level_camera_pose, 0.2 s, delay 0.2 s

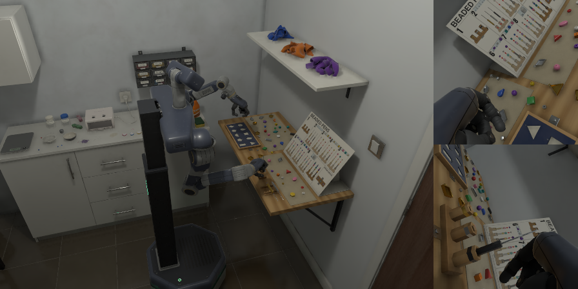R 243 1108 1343, 60 77 21, 22 -41 88, 8, tips 15 30 124, 15 63 126, 7 43 74, -10 40 66, -21 39 59. L 142 998 1741, 0 100 0, -97 0 23, 13, tips 17 -27 107, 17 -67 108, 6 -43 74, -10 -40 66, -21 -39 59. Base. Camera 2062, 0 57 82, 100 0 0
R561777586560577521522459588008t500500500i500500500m500500500r500500500l500500500 L536750685500600500403500523013t500500500i500500500m500500500r500500500l500500500 B500500500

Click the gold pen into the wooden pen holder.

R563778580546585527543453577008 Ll501500501
